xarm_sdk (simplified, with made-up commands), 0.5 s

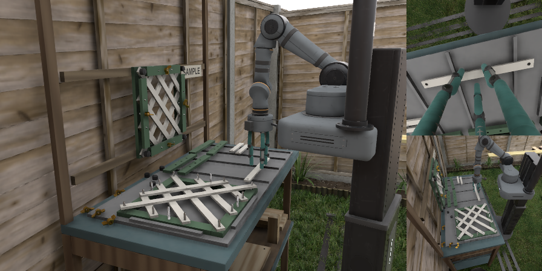R 357 -123 51, -1 0 -100, -68 74 0, 51. Base. Camera -267 1095 476, 58 -78 -22, -80 -60 -1
arm.set_servo_cartesian([356.9, -123.3, 51.0, 179.9, -0.4, -137.5])
arm.set_gripper_position(341)
base.move(0.0, 0.0, 0.0)

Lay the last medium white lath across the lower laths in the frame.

arm.set_servo_cartesian([356.5, -123.4, 34.8, 180.0, -0.3, -137.6])
